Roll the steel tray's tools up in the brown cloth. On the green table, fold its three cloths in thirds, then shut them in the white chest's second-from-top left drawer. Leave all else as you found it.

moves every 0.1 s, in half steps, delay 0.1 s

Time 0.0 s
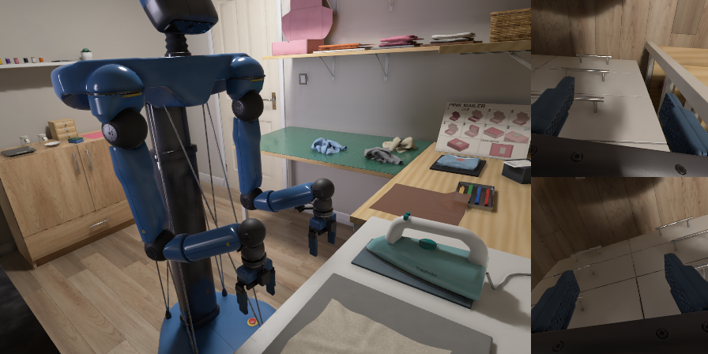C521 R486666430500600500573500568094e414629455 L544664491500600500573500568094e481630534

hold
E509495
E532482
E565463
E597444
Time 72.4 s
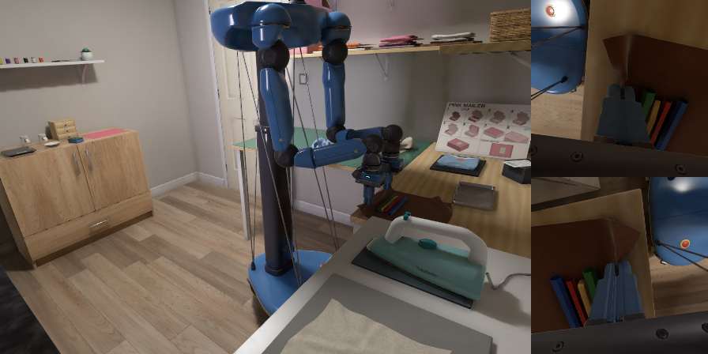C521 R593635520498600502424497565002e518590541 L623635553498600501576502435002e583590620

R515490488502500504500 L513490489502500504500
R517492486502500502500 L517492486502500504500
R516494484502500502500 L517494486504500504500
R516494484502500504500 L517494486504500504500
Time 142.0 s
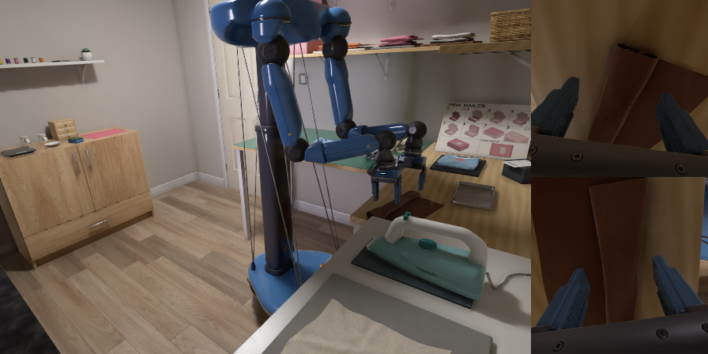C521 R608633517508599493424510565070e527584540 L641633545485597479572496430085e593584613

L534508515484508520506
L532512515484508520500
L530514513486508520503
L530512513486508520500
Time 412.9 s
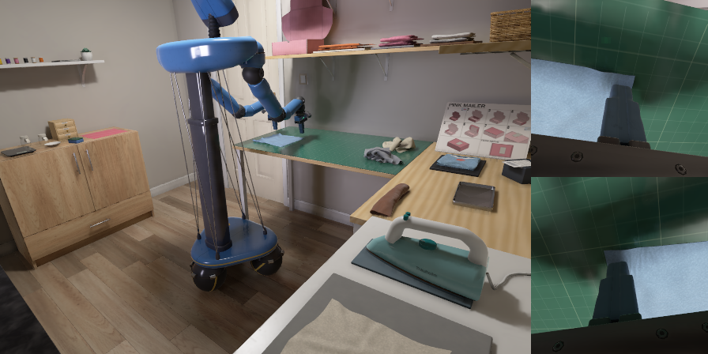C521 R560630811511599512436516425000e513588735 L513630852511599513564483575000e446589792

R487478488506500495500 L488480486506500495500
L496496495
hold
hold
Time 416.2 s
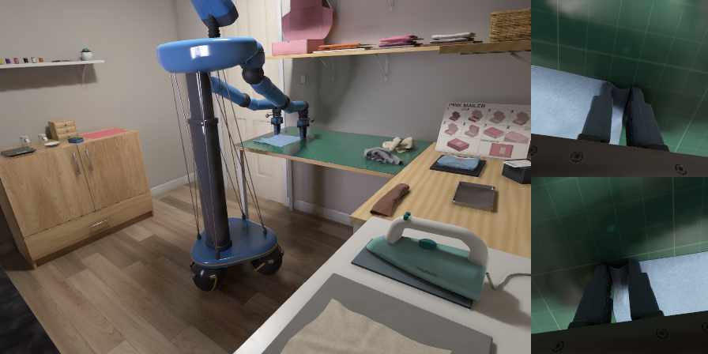C521 R563644814498600497435496424022e524567750 L517644855498600497565504576020e460567805

hold
R500502500500500500500 L500502500500500500497
hold
hold
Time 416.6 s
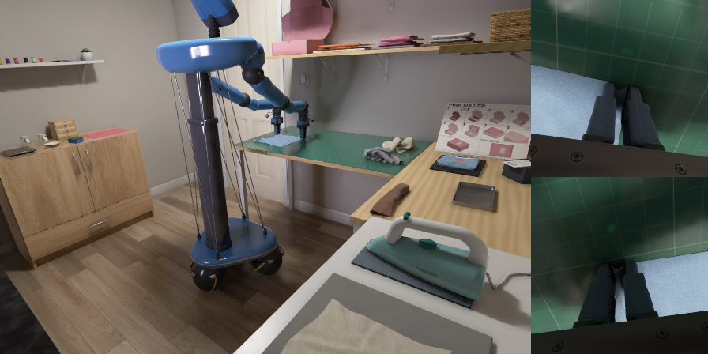C521 R563644814498600497435496424016e524567749 L517644855498600497565503576015e460567805

hold
R500502500500500500492 L500502500500500500493
R500502500500500500492 L500502500500500500493
R501502502500500500492 L500502500500500500495
hold
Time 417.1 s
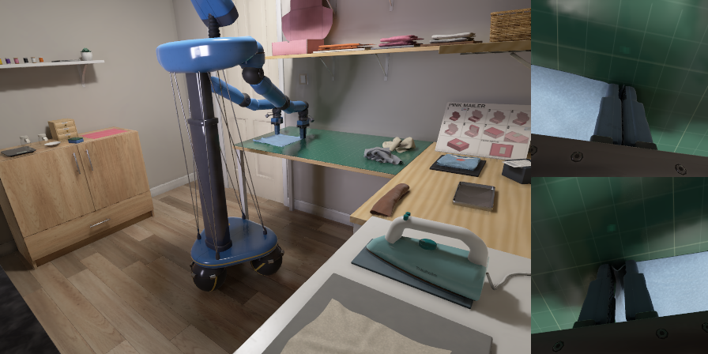C521 R563644814498600497435496424016e524567749 L517643855498600497565504576006e460567805

R501502502500500500495
hold
hold
hold
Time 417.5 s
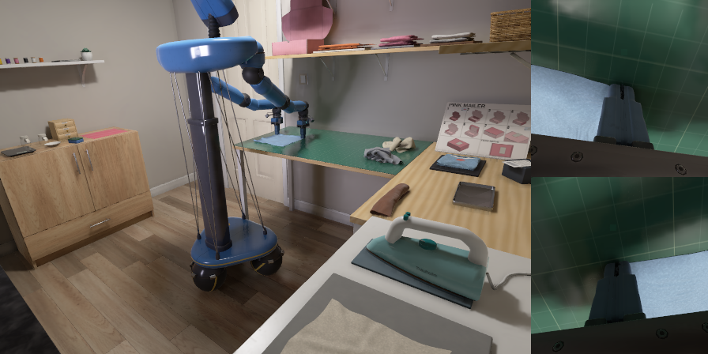C521 R563643814497600497435496424003e524567750 L517643855498600497565504576002e460567805

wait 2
R501494502505500496500 L503494500505500496500
R500482500509500492500 L500484500508500493500
R497476497509500492500 L497476497509500492500
R497476497508500493500 L497474497508500493500
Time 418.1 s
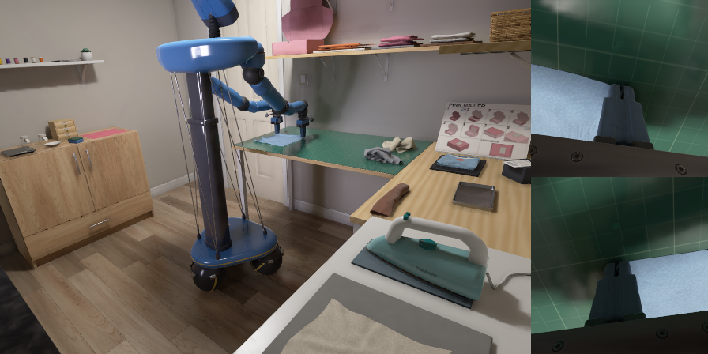C521 R563641814501600501435501424003e522573746 L517641855501600501565499576002e457573802

R499484498505500496500 L497484497505500496500
hold
hold
hold
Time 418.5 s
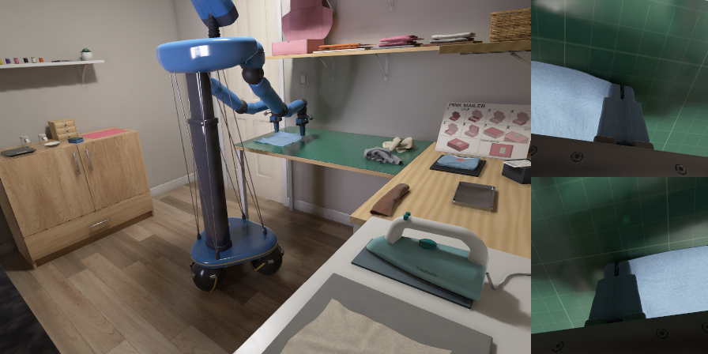C521 R563639814503600504435505424003e520577743 L516639854503600504565495576002e454578799

hold
R499498498
R499498498502500499500
R495482494506500495500 L495482494505500496500
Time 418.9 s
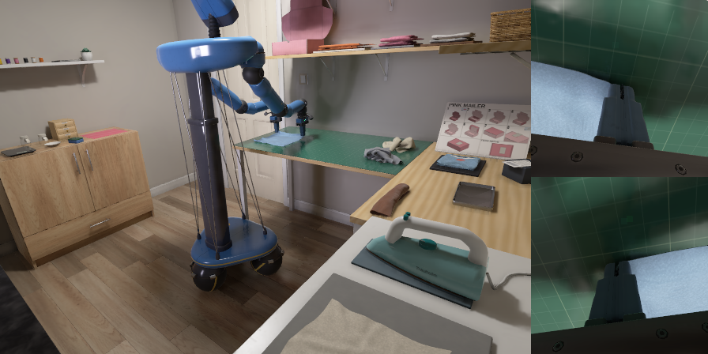C521 R563639814503600504435505424003e520577743 L516639855503600504565495576002e454578800

R488460486511500491500 L488460486512500490500
R480448477514500488500 L480448477515500487500
R478446474515500487500 L478444474515500487500
R475452474515500487500 L477452473514500488500
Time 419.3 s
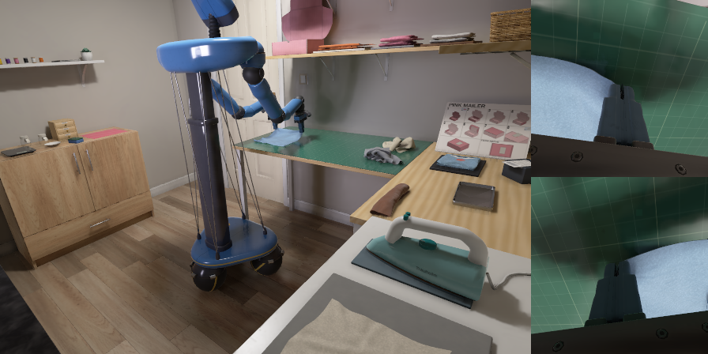C521 R560628810512598514436518425003e513588734 L513628851512598514563481575002e447589792

R474462473512500490500 L475462471512500490500
R474468470511500491500 L472468471511500491500
R473470468511500491500 L471470469511500491500
R470472468511500491500 L471472467512500490500
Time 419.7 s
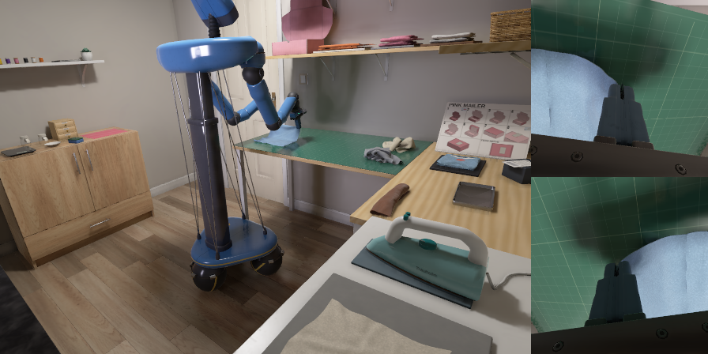C521 R555621804519596522438529427003e508595728 L508621845519596522562471573002e441595786

R470474468512500490500 L471474467512500490500
R471482467509500492500 L471482467508502493500
R471492467505500496500 L471492467506502498500
R470500468 L470500468
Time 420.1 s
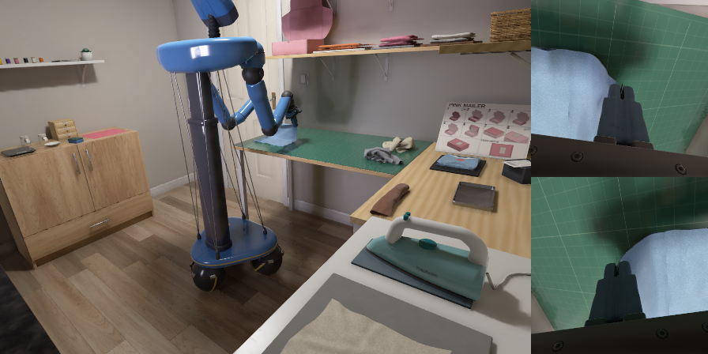C521 R548616797525592529440539430003e502601719 L501617838525592529560462570002e433601778

R470504468502500499500 L470502468502498499500
R471506467 L470504468
R471506467502500499500 L471508467503500497500
R473512468 L473514468
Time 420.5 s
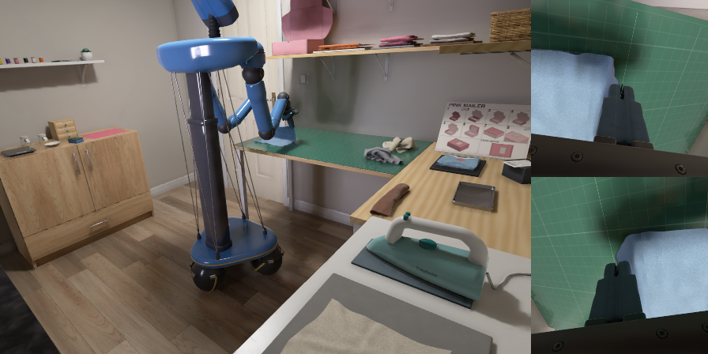C521 R541618789526592531441540430003e496605709 L494618830526591531559460570002e424606770

R474522470 L474520470498500501500
R474526473498500501500 L475526471
R475528474497500503500 L475530474497500503500
R477530473 L476530476
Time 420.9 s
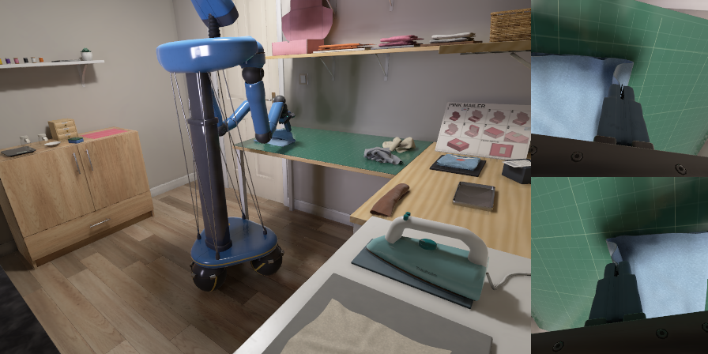C521 R535622783526592530440539430003e493607703 L489622824525592530560461570002e419608766

R477530473497500503500 L478530474497500503500
R478532474497500503500 L478530474
R479532479497500503500 L479532476497500503500
R479532479497500503500 L478532477497500503500
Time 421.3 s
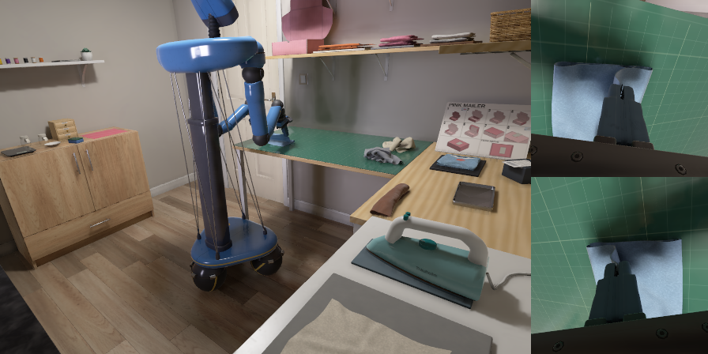C521 R530629778524593528440537429003e489609696 L484629818524593528560463571002e412609761

R480532477497500503500 L479532479497500503500
R487522485 L487524485
R495510494498500501500 L495510494498500501500
R499502498
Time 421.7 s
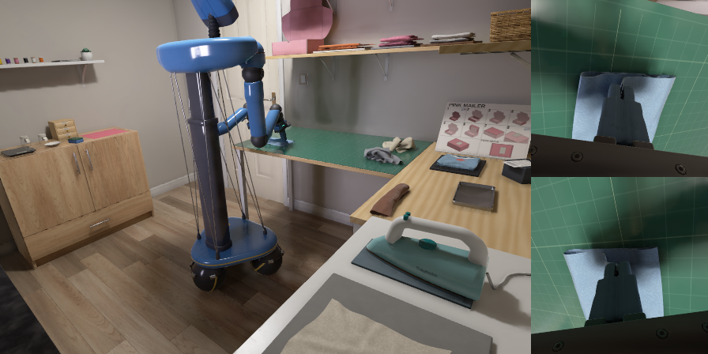C521 R527635774522594526439534429003e486610690 L480635814522594526561466572002e406610757

hold
hold
hold
hold
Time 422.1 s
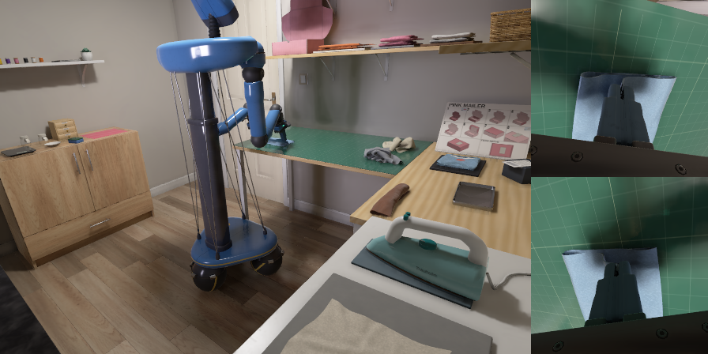C521 R527635774522594526439534428003e486610690 L480635815522594526561466572002e407610757

hold
R500498500
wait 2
R492508491 L491506489
R484516482 L482516479
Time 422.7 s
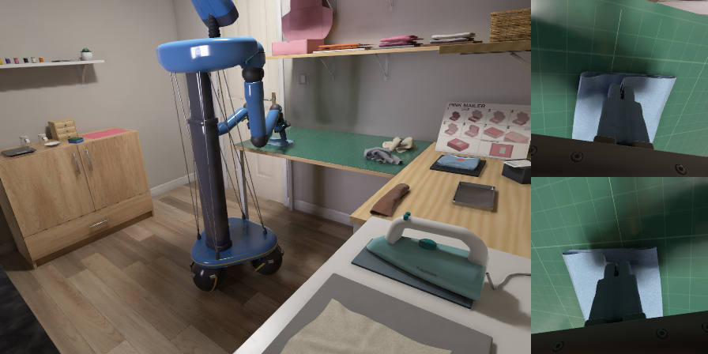C521 R527635774522594526439534428003e486610689 L480635815522594526561466572002e406610756

R480518477 L478518474
R483516480500500500523 L478518477500500500524
R490510488 L487512488
hold
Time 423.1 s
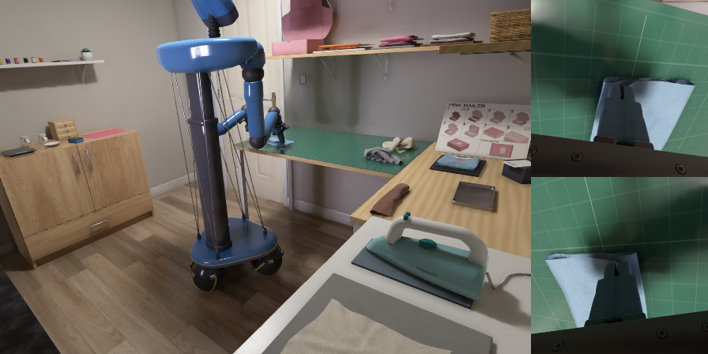C521 R523638770522594526439534428003e484610684 L476639810522594526561466572002e400610753

hold
hold
R500500500
L499498498
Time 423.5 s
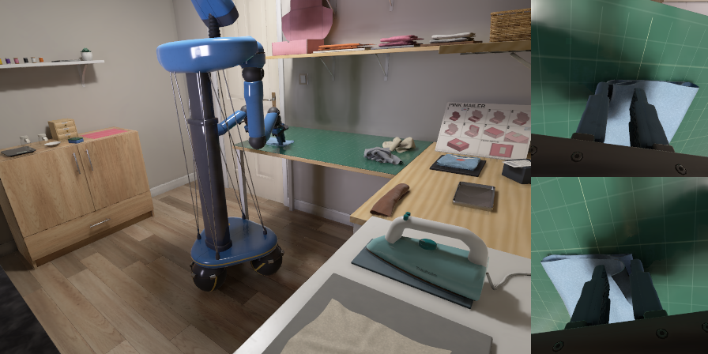C521 R523639769522594526439534428026e484610683 L476639810522594526561466572026e400610752

hold
hold
hold
R492496488 L489496491498500501500
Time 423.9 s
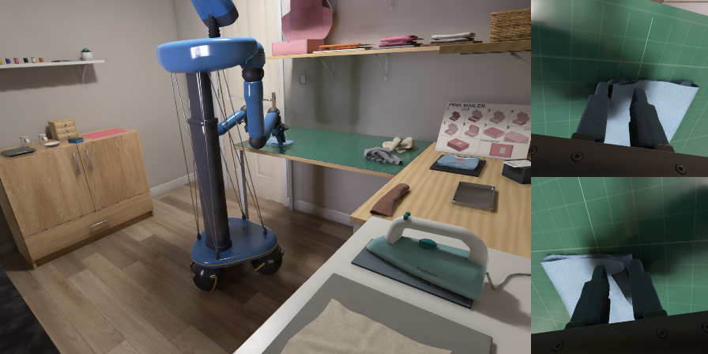C521 R523639769522594526439534428026e484610683 L476639809522594526561466572026e400610752

R486492475498500501500 L479492481497500503500
R487488469497500503500 L473488484497500503500
R495484467497500503500 L471484491497500503500
R512476465 L464478507498500501500
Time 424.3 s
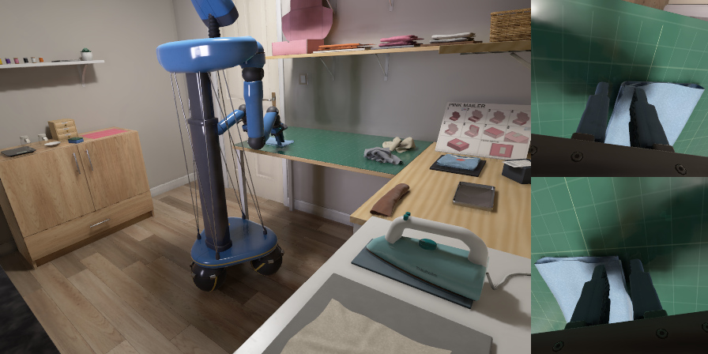C521 R521637763521595524439532428026e482610679 L470637806520595524561468572026e397610750

R530470461502500499500 L459470522502500499500
R540466458503500497500 L454466532503500497500
R541466459503500497500 L455466534503500497500
R526478475 L473478521
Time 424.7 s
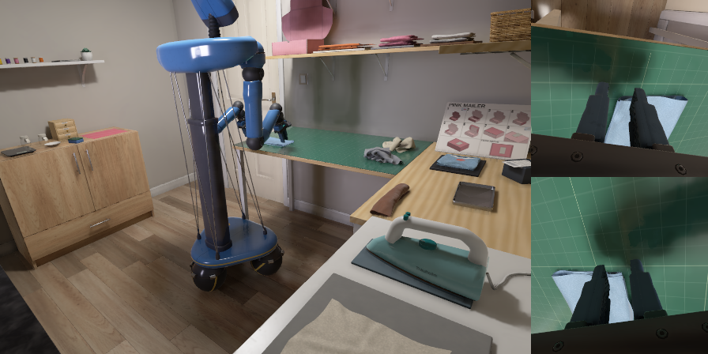C521 R527630755522594526439534428026e481610677 L462631812522594525561467572026e396609748

L492492507
hold
R501500502
L500500500
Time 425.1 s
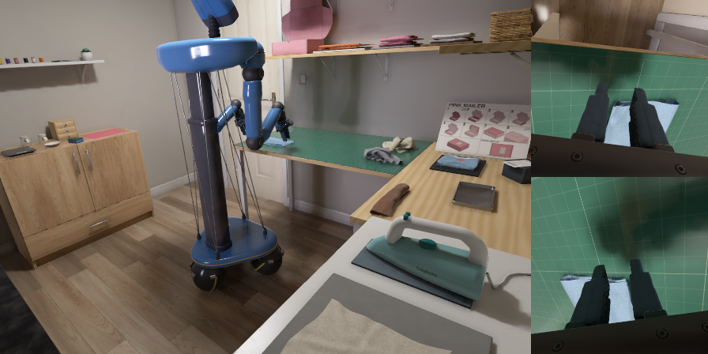C521 R529629753522594526439534428026e480610677 L459629813522594526561466572026e396609748

R499492498e500494500 L500492500e499492498
R499480498e499482498 L500480500e499480498
R500468500e499468498 L500468500e497468497
R500460500e500460500 L500460500e499460498
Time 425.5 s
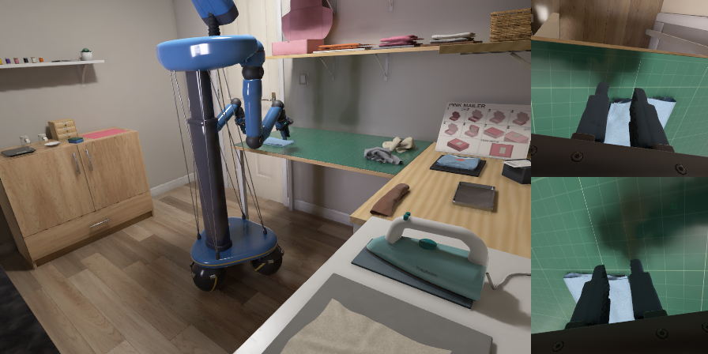C521 R529625753522594526439534428026e480608677 L459626813522594526561466572026e396608748

R500450500e503458503 L500450500e501458502
R500446500e502458506 L500446500e503458503
R500452500e501458502 L500454500e500458500
R500458500e500458500 L500460500e497458497
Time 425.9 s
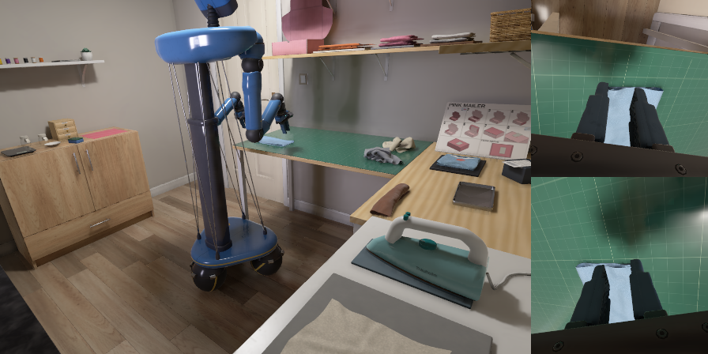C521 R529613753522594526439534428026e480596678 L460614814522594526561466572026e397596748

R500458500e500458500 L499458498e499458498
R500458500e500458500 L499456498e499458498
R500460500e500458500 L500458500e499458498
R500458500e500458500 L500458500e499458498
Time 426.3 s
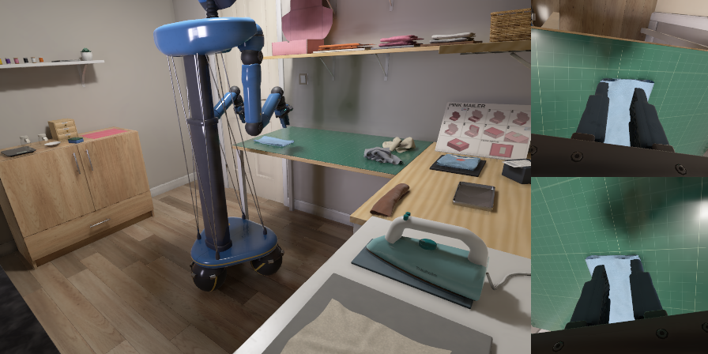C521 R530605753522594526439534428026e480589678 L459605813522594526561466572026e397589748

R500458500e500458500 L500458500e499458498
R500458500e500458500 L500458500e499458498
R500458500e500458500 L500458500e499458498
R500462500e499458498 L500462500e497458497
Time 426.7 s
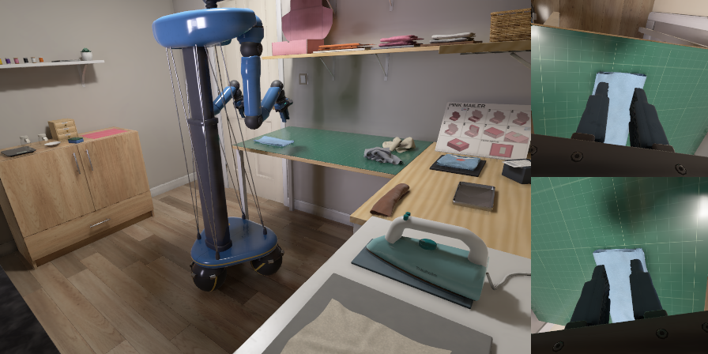C521 R530595753522594526439534428026e480577678 L459595813522594526561466572026e397577748

R500472500e496460493 L500474500e495460494
R500486500e498476494 L500486500e495476494
hold
hold
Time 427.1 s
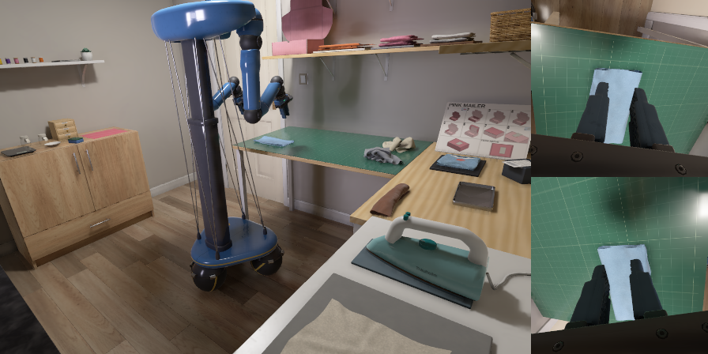C521 R530591753522594526439534428026e480572677 L459591813522594526561466572026e396572748

hold
hold
hold
B500498500
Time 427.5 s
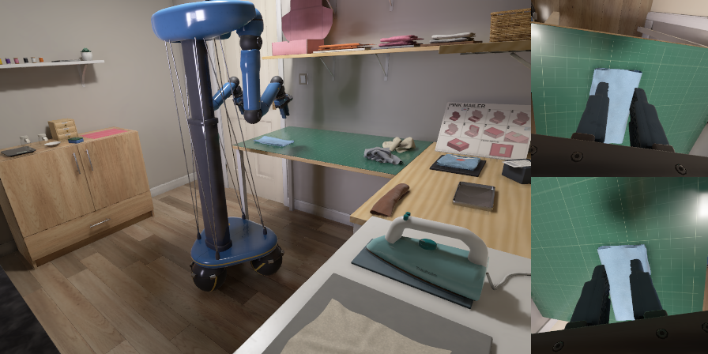C521 R530591753522594526439534428026e480572677 L459591813522594526561466572026e396572748

B500494500
B500489500
B500483500
B500477500
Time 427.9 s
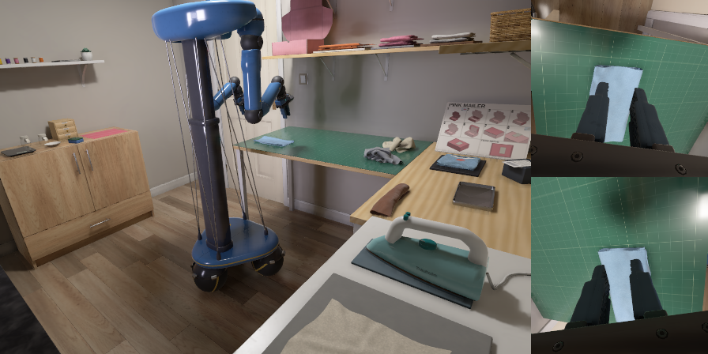C521 R532591752522594526439534428026e482572675 L461591812522594526561466572026e398572746

B500471500
B500467500
B500462501
B500458501
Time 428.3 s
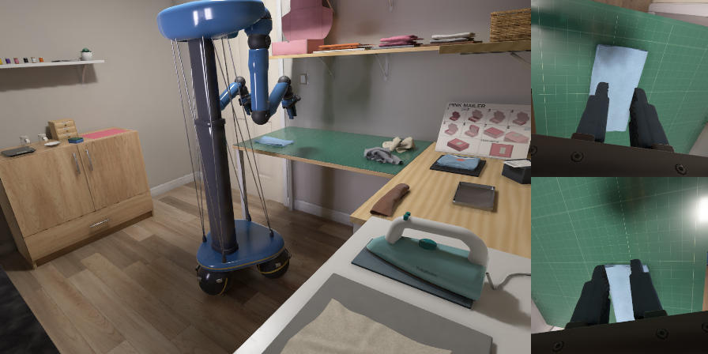C521 R544591741522594526439534428026e494572665 L473591801522594526561466572026e410572735

B500454500
B501451500
B501448500
B500445501
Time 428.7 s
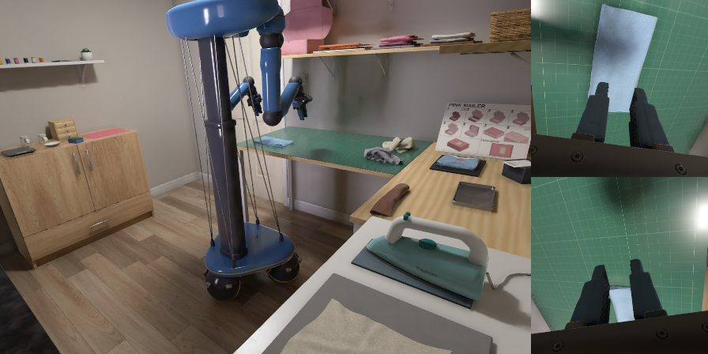C521 R560591727522594526439534428026e511572651 L490591787522594526561466572026e427572721

B500443501
B500442500
B500441500
L500500500 B500440500
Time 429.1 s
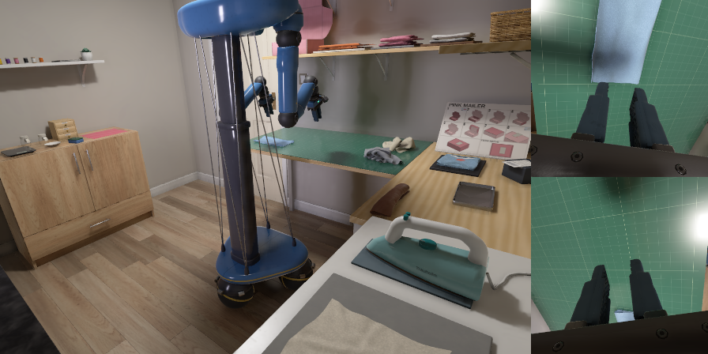C521 R577591713522594526439534428026e525572638 L507591773522594526561466572026e441572709

B500440501
R500500500 B500441501
B501442500
B501444500
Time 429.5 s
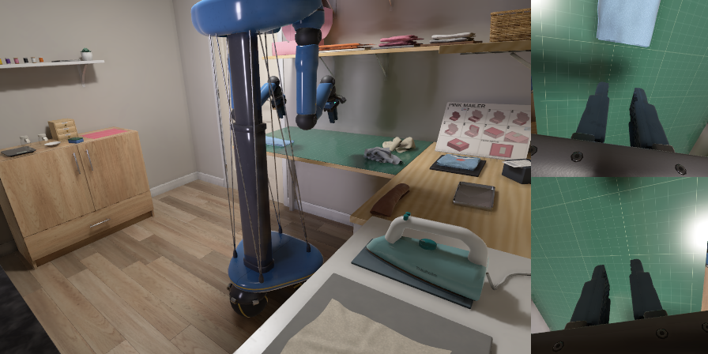C521 R597591696522594526439534428026e546572621 L527591756522594526561466572026e461572692

B500446500
B500449501
B500452500
B500456500
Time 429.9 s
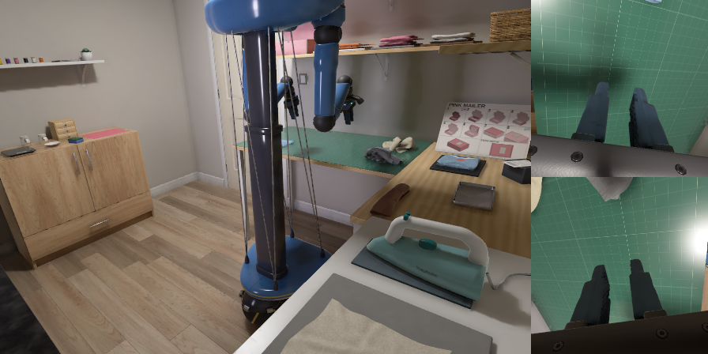C521 R616591681522594526440534428026e564572606 L545591740522594526561466572026e480572676

B500460500
B500464501
B500469500
B500474500
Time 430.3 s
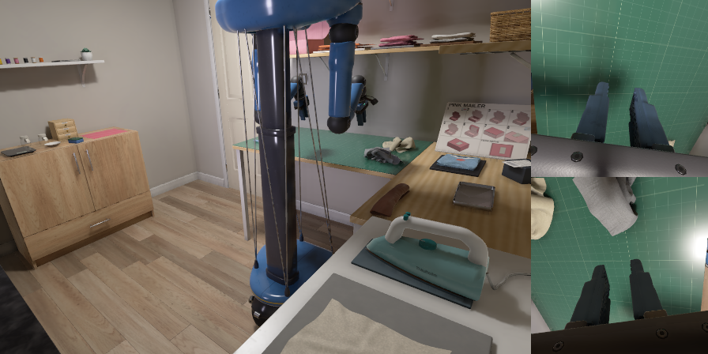C521 R629591670522594526440534428026e578572594 L558591729522594526561466572026e494572664

B501479500
B500485500
B500491500
hold
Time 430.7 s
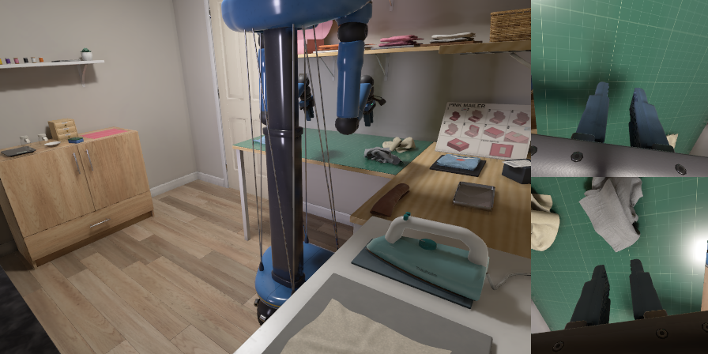C521 R635591664522594526439534428026e586572588 L565591724522594526561466572026e501572658

hold
hold
hold
hold
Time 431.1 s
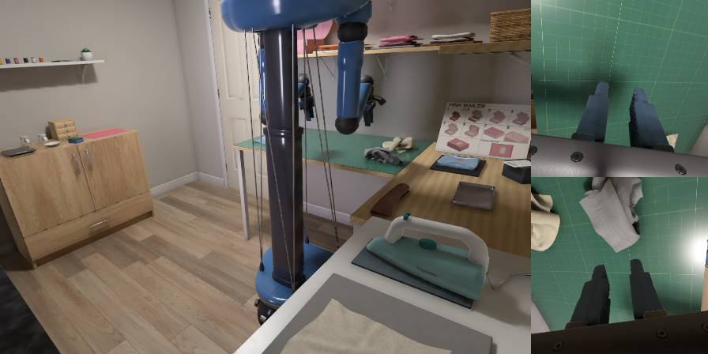C521 R635591665522594526440534428026e586572587 L564591724522594526560466572026e502572658

hold
hold
hold
hold
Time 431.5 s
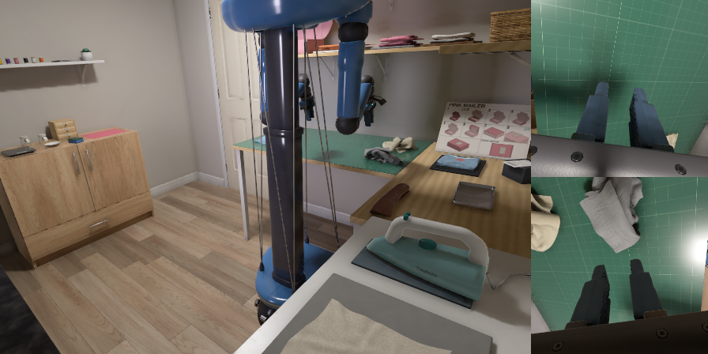C521 R635591664522594526440534428026e586572587 L565591724522594526561466572026e502572658

R529508494497500503503 L531512487496500501503
R558516485495500504504 L566522473490502501504
R572520483494500505500 L581526468488502502500
R572520483494500505506 L581526468488502502506
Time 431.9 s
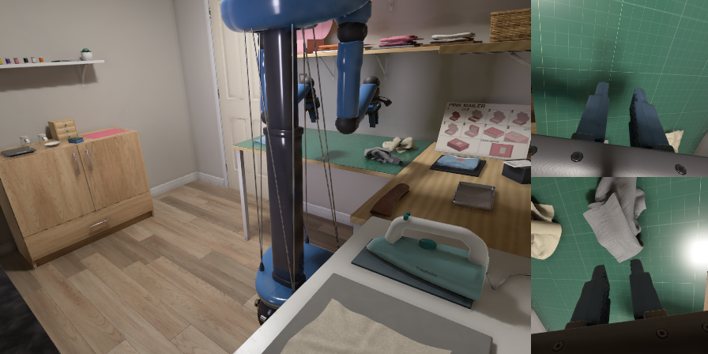C521 R645594662519595523439530427030e588572592 L576595719521596521561471573030e506572663

R571518482494502505500 L579524467487502500500
R568518481494502502500 L576524466487502500500
R565518484494500502500 L575524468489502499500
R565518484494500505504 L575524468489502499504
